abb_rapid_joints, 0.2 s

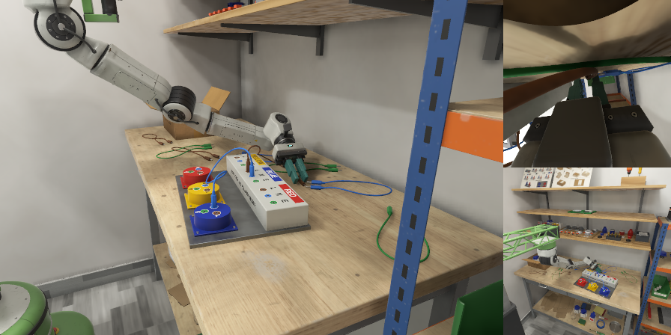R joints -16 49 49 29 -99 -73 -78, 945 -183 20, 2 -85 -53, 100 2 0, 21. Torso joints 542. Base. Camera 549 -1052 387, 26 91 -33, 96 -28 -1
MoveAbsJ [-15.9,49.4,49.1,29.3,-98.6,-73.2,-78.0], vmax, fine, tool0;
g_MoveTo 20.7;
Set_torso [542.2];
Set_base [0.0,0.0,0.0];

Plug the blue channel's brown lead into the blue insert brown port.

MoveAbsJ [-15.1,49.8,48.7,27.7,-99.1,-73.0,-76.7], vmax, fine, tool0;
g_MoveTo 24.7;
Set_base [0.0,0.2,0.0];
